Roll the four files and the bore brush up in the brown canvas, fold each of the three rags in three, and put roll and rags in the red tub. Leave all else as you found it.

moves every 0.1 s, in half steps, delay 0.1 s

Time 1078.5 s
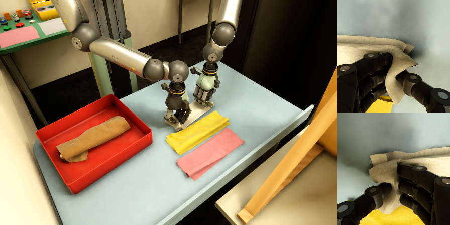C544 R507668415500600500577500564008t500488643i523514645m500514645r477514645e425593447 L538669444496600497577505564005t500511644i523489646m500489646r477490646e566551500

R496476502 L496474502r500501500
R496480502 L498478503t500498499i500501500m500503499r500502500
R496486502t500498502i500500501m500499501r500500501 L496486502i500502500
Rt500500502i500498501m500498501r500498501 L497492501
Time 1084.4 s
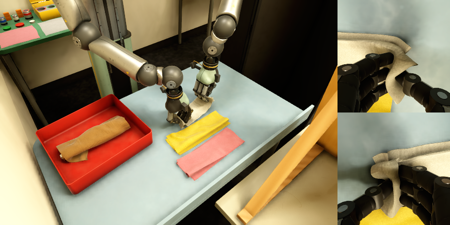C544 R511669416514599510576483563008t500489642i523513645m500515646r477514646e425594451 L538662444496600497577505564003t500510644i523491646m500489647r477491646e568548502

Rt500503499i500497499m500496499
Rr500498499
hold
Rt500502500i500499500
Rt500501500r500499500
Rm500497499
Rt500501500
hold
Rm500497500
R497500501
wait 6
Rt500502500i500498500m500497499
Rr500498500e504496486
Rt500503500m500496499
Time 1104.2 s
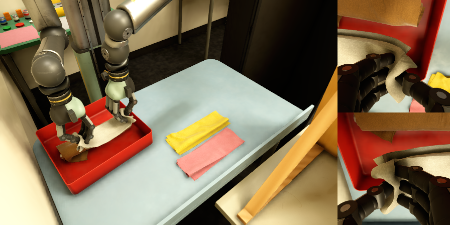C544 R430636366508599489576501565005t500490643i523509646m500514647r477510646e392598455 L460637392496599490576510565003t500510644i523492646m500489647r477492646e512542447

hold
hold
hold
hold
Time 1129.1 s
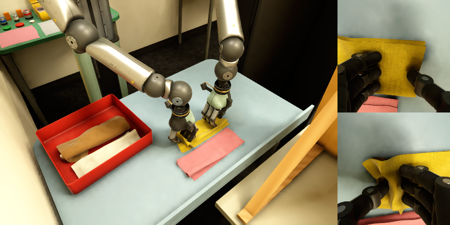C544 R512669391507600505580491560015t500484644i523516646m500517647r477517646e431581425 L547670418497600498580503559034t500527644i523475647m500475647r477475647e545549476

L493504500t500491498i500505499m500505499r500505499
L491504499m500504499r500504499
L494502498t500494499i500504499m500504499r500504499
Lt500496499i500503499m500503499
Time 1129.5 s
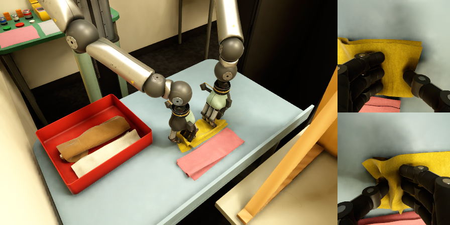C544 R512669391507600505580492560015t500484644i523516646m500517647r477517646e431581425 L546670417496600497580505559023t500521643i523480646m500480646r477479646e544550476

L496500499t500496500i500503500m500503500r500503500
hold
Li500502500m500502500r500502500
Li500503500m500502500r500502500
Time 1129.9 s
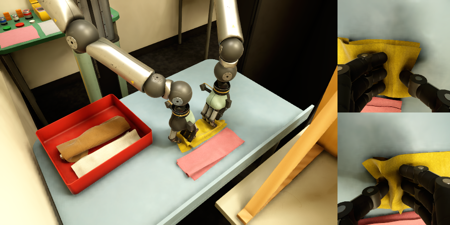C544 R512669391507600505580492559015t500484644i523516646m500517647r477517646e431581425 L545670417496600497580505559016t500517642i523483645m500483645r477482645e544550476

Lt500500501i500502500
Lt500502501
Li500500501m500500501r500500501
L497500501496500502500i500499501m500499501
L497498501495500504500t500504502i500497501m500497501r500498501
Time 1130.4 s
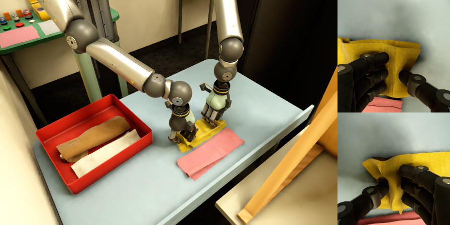C544 R512669391507600505580492560015t500484644i523516646m500517647r477517646e431581425 L545670417496600497580505559013t500516643i523485646m500485646r477484646e544550476

L497498501496500507500t500506502i500495500m500495500r500496500
L497498501494500508500t500506502i500495500m500495500r500496500
L496496499496500507500t500506502m500496500r500496500
L496498499t500508501i500497500m500496500r500496500
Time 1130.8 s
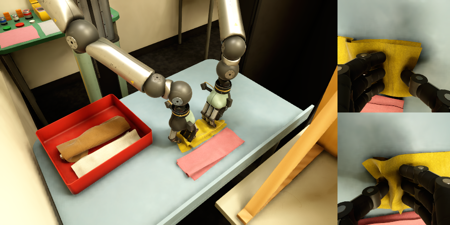C544 R512669391507600505580492560015t500485644i523516646m500517647r477517646e431581425 L545670417491599493580511559021t500519644i523480646m500480646r477480646e546550479

L494500498t500508501i500497500
L492500497t500509501i500497500m500497500r500497500
L492498497t500509501i500497500
L492498497t500509501i500497500m500497500r500497500
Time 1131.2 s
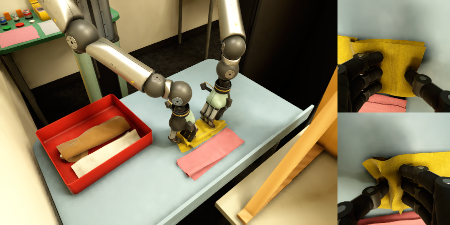C544 R512669391507600505580492559015t500485644i523516646m500517647r477517646e431581425 L544669416490599493580512559029t500524644i523477647m500477646r477477646e546550479

L492500497501500498500t500509501i500496500m500497500r500497500
L494500498t500508501m500496500r500496500
L496500499t500508501i500496500m500496500r500496500
L496500499
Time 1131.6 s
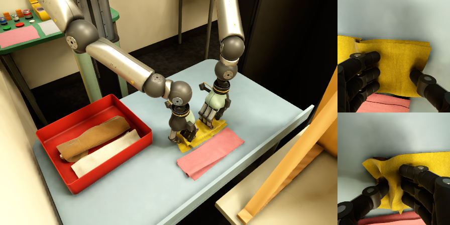C544 R512669391507600505580492560015t500485644i523516646m500517647r477517646e431581425 L543669415491599493580511559041t500532645i523473647m500473647r477473646e546550478

L496500502502500497500
L496502502503500495500
L497504501504500493500t500502500i500501500m500501500
L497504501507500490500t500495499i500503500m500502500r500502500
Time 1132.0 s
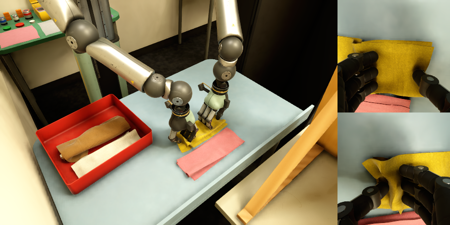C544 R512669391507600505580492560015t500485644i523516646m500517647r477517646e431581425 L543669415493600495580508559047t500535645i523471647m500471647r477471646e545550477

L497504501507500490500t500491498i500504499m500504499r500504499
L497504501506500492500t500490498i500504499m500504499r500505499
L497502501504500493500i500504499m500504499
Lt500496500
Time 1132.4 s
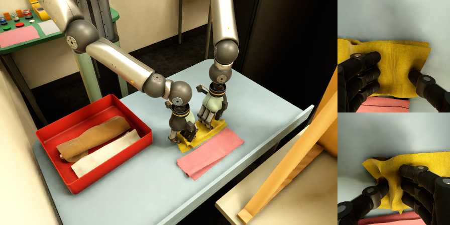C544 R512669391507600505580492560015t500485644i523516646m500517647r477517646e431581425 L543670415500600499580501559037t500529644i523474646m500474646r477474646e542550473

Lt500499500i500502500m500502500
Lt500501501r500501501
Li500500501
Lm500500501
Lt500501501
Lt500502500i500498500m500498500r500499500
Lt500500501m500499500
Lm500498500
L497500501499500502500t500498500i500501500m500501500r500501500
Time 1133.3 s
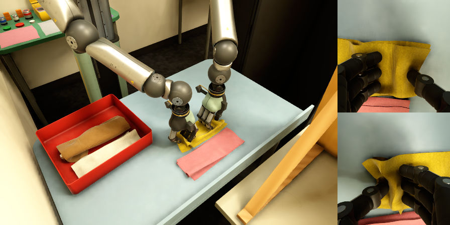C544 R512669391507600505580492560015t500485644i523516646m500517647r477517646e431581425 L542670415501600500581499559034t500527644i523476646m500476646r477475646e541550472

hold
L496502499t500495499i500503500m500503500r500503500
Lt500492498i500504499m500504499r500505499
L496500499499500502500
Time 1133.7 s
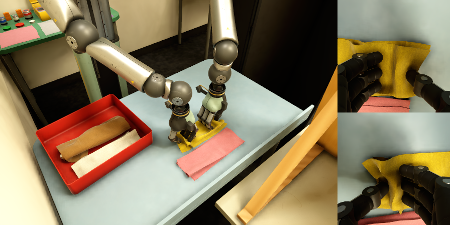C544 R512669391507600505580492560015t500485644i523516646m500517647r477517646e431581425 L542670415500600500581500559030t500525644i523477646m500477646r477477646e541550472

L496500499t500493498i500503499m500504499r500504499
L496500499499500502500i500503500m500503500r500503500
Rt500497501i500501500 L496500499499500502500m500503500r500503500
R499500502t500498501i500499500m500499500 L496500499498500503500t500497500i500503500r500503500
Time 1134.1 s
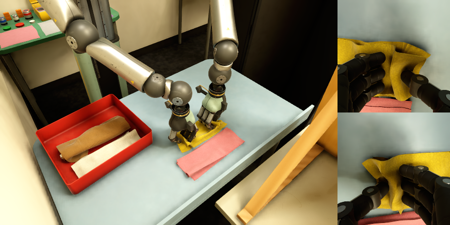C544 R512669391507600505580492560015t500485644i523516646m500517647r477517646e431581426 L542670414499600499581501559020t500519642i523480645m500481645r477481646e541551472

R501502503501500498500t500501500i500498500m500497499r500498500 Lm500502500
R499502504t500505499i500496499m500496499r500497499 L497498501498500503500t500497500i500502500m500502500r500502500
R499502504501500498500t500507498i500496499m500495499r500496499 L496500499t500497500i500502500m500502500r500502500
R499502504m500496499 L496500499496500502500i500502500m500502500r500502500
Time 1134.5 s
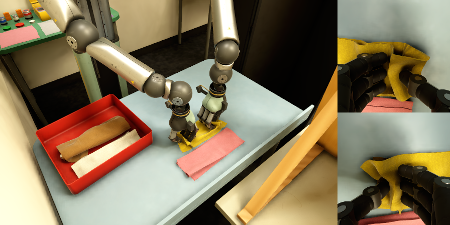C544 R513669392507600505580491559011t500486643i523514646m500515646r477515646e431581426 L542670414497600498580504559015t500516642i523483645m500483645r477484646e542551473

R501500503501500498500i500497499m500496499r500497499 Lt500498500i500502500m500502500r500503500
Rt500503499i500497499r500497499 Lt500498500i500502500m500502500
Rm500497499 Lt500498500i500502500m500502500
Rt500503500r500498500 Lt500498500i500502500m500502500r500502500
Rm500497499 Lt500498500i500502500m500502500
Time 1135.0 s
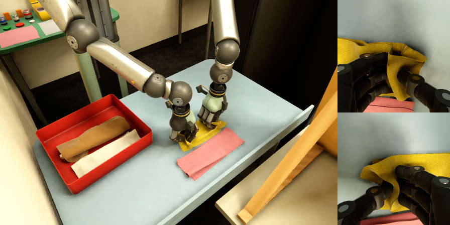C544 R513669392508600506580490559004t500491642i523511645m500512646r477512645e432581426 L541670414496600496580505559009t500513642i523486645m500487645r477487646e543551474

Lt500498500i500502500m500502500r500502500
Rt500503499i500498500m500496499r500498500 Lt500498500i500502500m500502500r500502499
Lt500497500i500502500m500502500r500503499
hold
Li500502500r500502500
Lm500502500
Ri500499500 Li500502500r500501500
Lt500498500r500501500
hold
L497498501r500501500
R497498501 Li500502500m500502500r500502500
hold
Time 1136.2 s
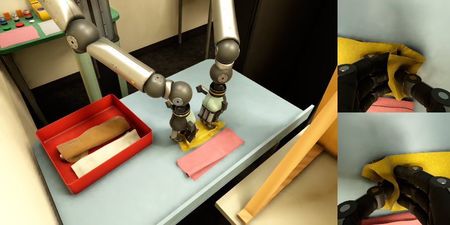C544 R513669392508599506580490559002t500491643i523509645m500512646r477510645e432581426 L541670414496600496580505559003t500510643i523490645m500489646r477491645e543551474

Lt500498499m500503499
Lt500497499
Lr500501500
hold
Li500501500
hold
Lm500503499
hold
R496496502t500502500 L496496502t500498500
R496492502499500502500 L496490502
R497486501497500505500t500501500m500497500 L497486501
R498480499496500507500 L498482499e503486492
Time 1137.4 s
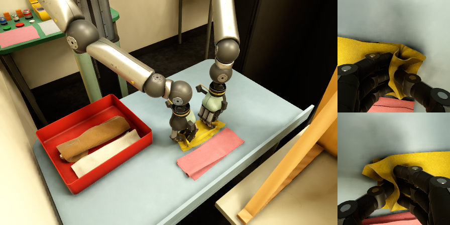C544 R513669392508600506580491559002t500492643i523509645m500511646r477510645e431581426 L541670414496600496580506559002t500510643i523491646m500490646r477492645e543550475

R496478499494500506500 L496476499
R493476500495500504500 L494472498
R491474499497500505500 L493472500
R492470497497500505500 L493470500m500503500
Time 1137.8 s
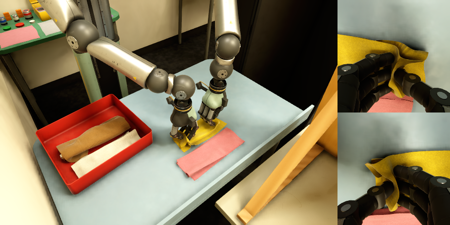C544 R513664392503600502580496560001t500491643i523509645m500511647r477510645e431582426 L541665413496600496580506559002t500509643i523492646m500490646r477492645e545547475

R492472497497500505500 L493474500
R493480500 L491480499
R494488501 L494486498i500501500r500501500
R496494499 L497492501
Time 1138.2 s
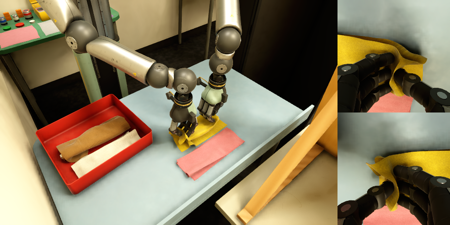C544 R511659391500600500580500560001t500491643i523509645m500511647r477510645e430583427 L540660413496600496580506559001t500509643i523492646m500490647r477492645e548544476

hold
hold
hold
hold
R487488494 L486488493
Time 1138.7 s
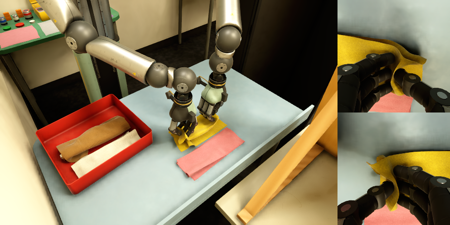C544 R511659391500600500580500560001t500491643i523509645m500511647r477510645e430583427 L540660413496600496580506559001t500509643i523492646m500490647r477493645e548544476

R475478483498500499500 L474478485
R462472475 L463470476
R455466470498500499500 L457464471
R453460469497500498500 L453458469
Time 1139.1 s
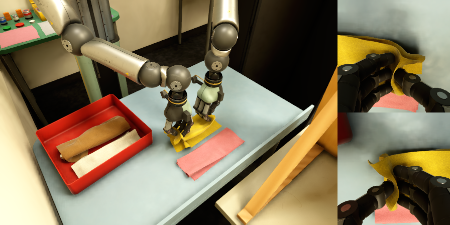C544 R506654387501600499580500560001t500491643i523509645m500511647r477510645e426585427 L534655409496600496580506559001t500509643i523492646m500490647r477493645e547543474

R453454469495500497500 L452454471
R452454468495500497500 L451454472
R452454471497500498500 L451452472
R462462477497502498500 L461460476
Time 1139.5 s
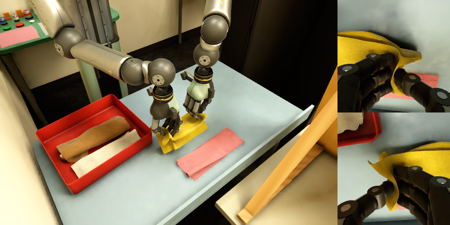C544 R496644380503600496580500560001t500491643i523509645m500511647r477510645e418589429 L524645403496600496580506559001t500509643i523492646m500490647r477493645e545539469

R474472485 L472472484
R486486493497500501500 L484486494502500501500
hold
hold
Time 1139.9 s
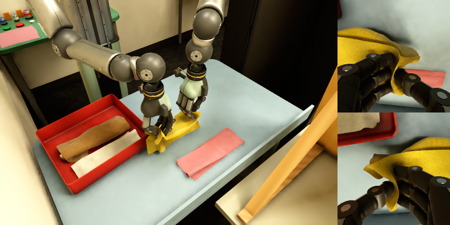C544 R491640377504600494580500559001t500491643i523509645m500511647r477510645e415591431 L519641399496600497580505559001t500509643i523492646m500490647r477493645e542537465

hold
hold
hold
hold
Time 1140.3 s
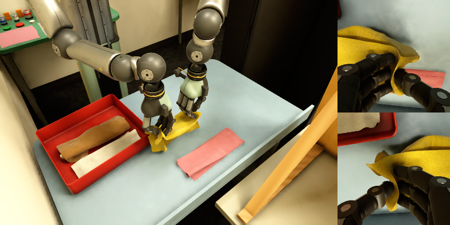C544 R491640377504600494580500559001t500491643i523509645m500511647r477510645e415591431 L519641399495600497580505559001t500509643i523492646m500490647r477493645e542537465

L501498503
hold
hold
hold
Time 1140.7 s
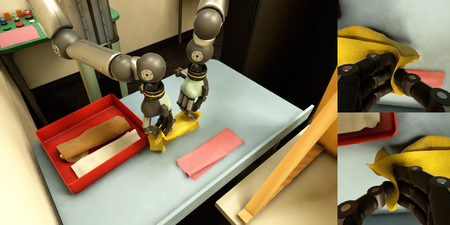C544 R491640377504600494580500559001t500491643i523509645m500511647r477510645e415591431 L519641400496600497580505559001t500509643i523492646m500490647r477493645e542537465

hold
hold
hold
hold
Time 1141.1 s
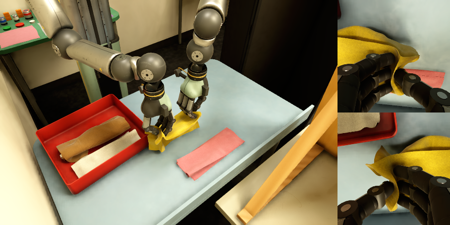C544 R491640377504600494580500559001t500491643i523509645m500511647r477510645e415591431 L519641400496600497580505559001t500509643i523492646m500490647r477493645e542537465

hold
hold
hold
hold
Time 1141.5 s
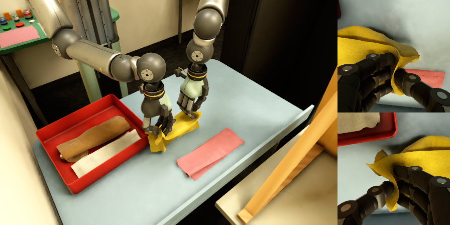C544 R491640377504600494580500559001t500491643i523509645m500511647r477510645e415591431 L520641400496600497580505559001t500509643i523492646m500490647r477493645e542537465

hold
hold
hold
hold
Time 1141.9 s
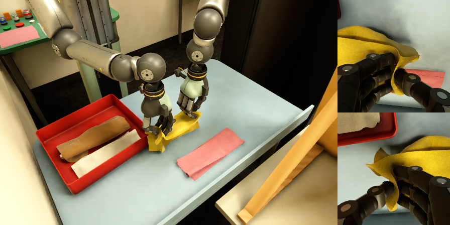C544 R491640377504600494580500559001t500491643i523509645m500511647r477510645e415591431 L520641400496600497580505559001t500509643i523492646m500490647r477493645e542537465

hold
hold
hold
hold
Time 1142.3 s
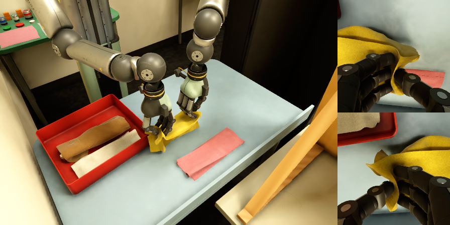C544 R491640377504600494580500559001t500491643i523509645m500511647r477510645e415591431 L519641400496600497580505559001t500509643i523492646m500490647r477493645e542537465

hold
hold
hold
R512496501 L511496502
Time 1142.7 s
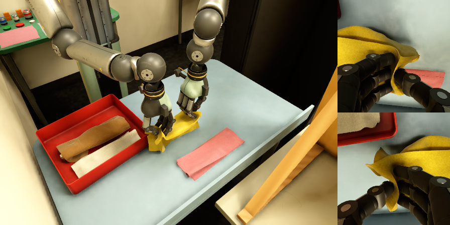C544 R491640377504600494580500559001t500491643i523509645m500511647r477510645e415591431 L519641400496600497580505559001t500509643i523492646m500490647r477493645e542537465

R524492499 L524492499
R542490499 L543490497e506482502
R553488499 L554490498
R556488499 L559490498
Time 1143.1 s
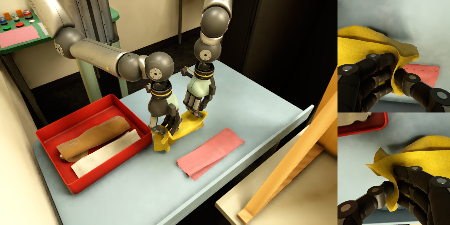C544 R498639376504600494581501559001t500491643i523509645m500511647r477510645e419589428 L527639399496600497580505559001t500509643i523492646m500490647r477493645e543535466

R555492500 L556490499
R549496502 L549494502
R544498505 L544500505
R536502507 L536504507
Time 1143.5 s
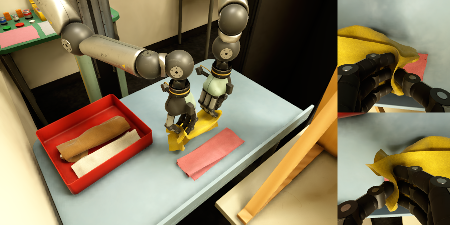C544 R510638376503600494580501559001t500491643i523509645m500511647r477510645e428583423 L539638399495600497580505559001t500509643i523492646m500490647r477493645e545533467

R529508507 L529506510
R516520513503500499500 L514520514
R501530520504500501500 L501532520
R487528527503500502500 L488528526
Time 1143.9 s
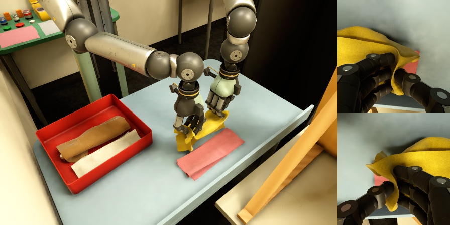C544 R516641378503600495581500559001t500491643i523509645m500511647r477510645e433579421 L544642401495600497580506559001t500509643i523492646m500490647r477493645e546534468

R478518529 L481516528
R479508524 L478510526498500499500
R481506521502500501500 L481506521
R489502512 L489502512
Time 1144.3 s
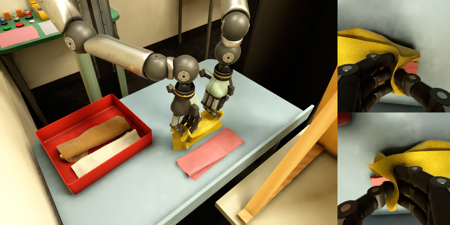C544 R512645384502600496580501559001t500491643i523509645m500511647r477510645e430582425 L541646406496600496580505559001t500509643i523492646m500490647r477493645e548537473

R495500504 L495500504
L497498501
hold
hold
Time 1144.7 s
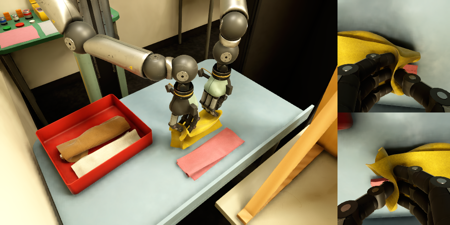C544 R512646385502600497581501559001t500491643i523509645m500511647r477510645e429583426 L540647407496600496580506559001t500509643i523492646m500490647r477493645e549538474

hold
hold
Re507490486
hold
R498498499e510486478
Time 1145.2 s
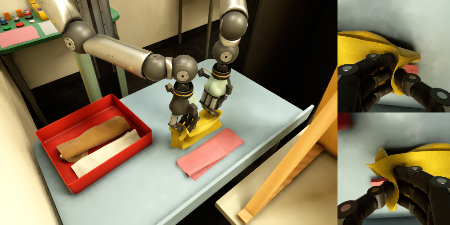C544 R512646385501600497580501559001t500491643i523509645m500511647r477510645e429582425 L540646407496600496580506559001t500509643i523492646m500490647r477493645e549537474

Re512482474
Re511482476
R492498504 L494498506
R488500511 L489500512
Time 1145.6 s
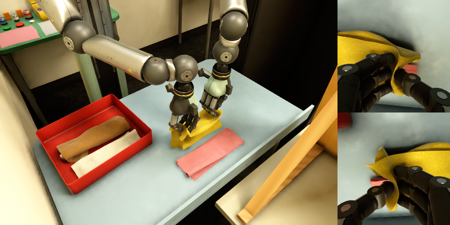C544 R512646385502600497581501559001t500491643i523509645m500511647r477510645e431580421 L540646407496600496580506559001t500509643i523492646m500490647r477493645e549537474

R482502519 L483502522
R477504528502500501500 L478504529
R475504531 L475506531
R476506532502500501500 L475506531
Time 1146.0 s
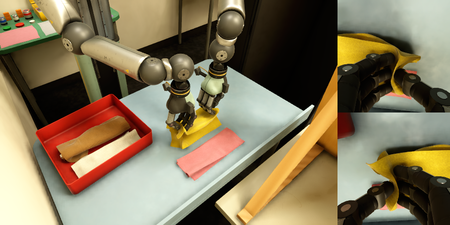C544 R509646389501600497581500559001t500491643i523509645m500511647r477510645e428583424 L537647411496600496580506559001t500509643i523492646m500490647r477493645e551538477

R479506524 L481504526
R486502517 L486502517
R492500509 L491502511
R495500504
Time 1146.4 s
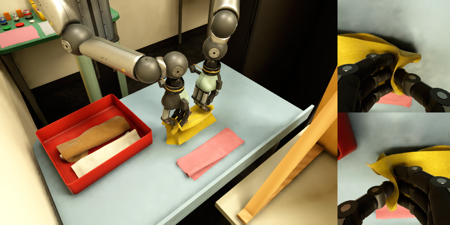C544 R505648394501600498581500559001t500491643i523509645m500511647r477510645e425586429 L534648416496600496580506559001t500509643i523492646m500490647r477493645e553539481

hold
hold
R494502506 L494502506
R491506511 L491506511e498500496
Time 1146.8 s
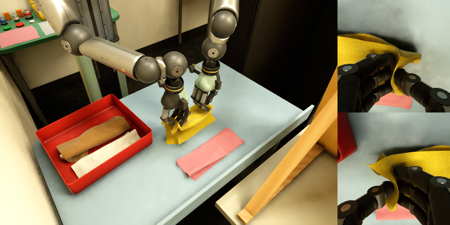C544 R505648394501600498581500559001t500491643i523509645m500511647r477510645e424586429 L533649417496600496580506559001t500509643i523492646m500490647r477493645e553540481

R486514517 L488514518
R483520522502500501500 L483518522
R480524527 L478526529
R480526530 L481526528
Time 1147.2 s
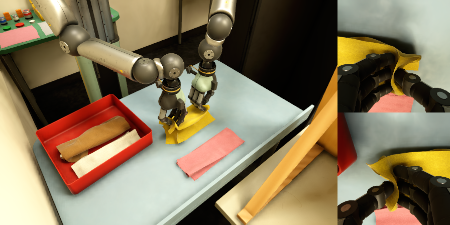C544 R502652398500600499580501559001t500491643i523509645m500511647r477510645e422588431 L530653421496600496580506559001t500509643i523492646m500490647r477493645e553541483

R480526530 L480526527
R481522526502500501500 L482522524
R485516519 L485516519
R489510512 L491510513
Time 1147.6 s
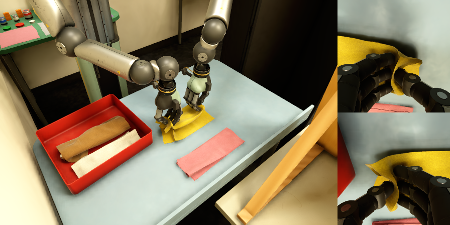C544 R498657404500600499581501559001t500491643i523509645m500511647r477510645e417590433 L527658426496600496580506559001t500509643i523492646m500490647r477493645e553544486

R494504506 L494504508
hold
L497498501
hold
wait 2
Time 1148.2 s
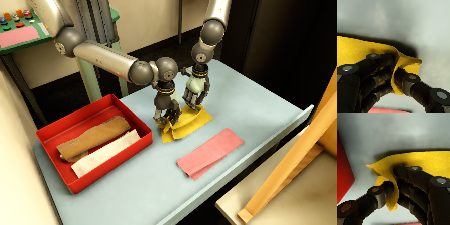C544 R497659405499600500581501559001t500491643i523509645m500511646r477510645e416591434 L526659428496600496580506559001t500509643i523492646m500490647r477493645e553545487

hold
L497498498
hold
L497498501
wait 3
R502502497 L502502497
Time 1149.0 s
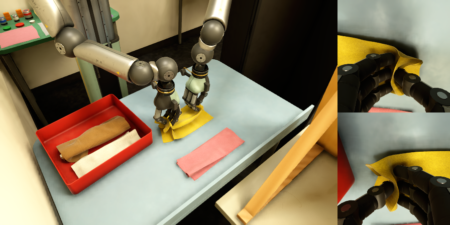C544 R497659405500600500581501559001t500491643i523509645m500511646r477510645e416591434 L526659428496600496580506559001t500509643i523492646m500490647r477493645e553545487

R506508492 L506506492
R509514487 L508512488
R510516485 L510516485
R509516487 L509518487
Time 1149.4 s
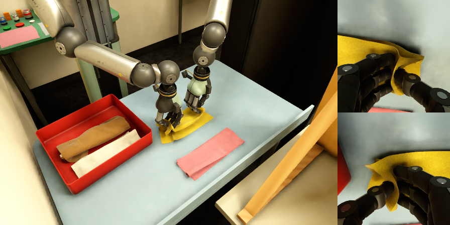C544 R499661403499600500580501559001t500491643i523509645m500511646r477510645e418590431 L528662426496600497580506559001t500509643i523492646m500490647r477493645e552546485

R507516490 L507516490
R506518492 L506516492
R504516493 L506516492
R502512494 L503514495
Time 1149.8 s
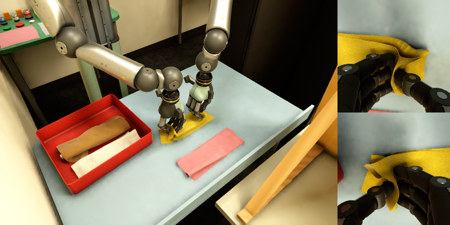C544 R501665401499600500581501559001t500491643i523509645m500511646r477510645e420588427 L530666423496600497580506559001t500509643i523492646m500490647r477493645e550548483

R501508496 L502508497
R498504499 L498504499
hold
hold
